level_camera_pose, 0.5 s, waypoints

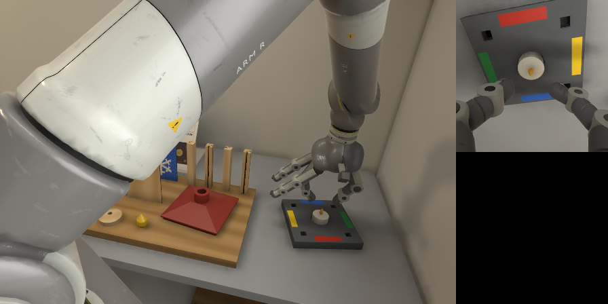R 265 438 620, 2 99 14, -98 0 20, 40, tips 0 -33 176, 30 123 159, 0 30 178, -30 124 157. Camera 537, 2 46 89, 100 -5 0
R566609405502599514402500520040t500500500i500500500m500500500r500500500

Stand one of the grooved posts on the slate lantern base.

R554585410502599512410497543026t500507499i500497501m500490498r500495504
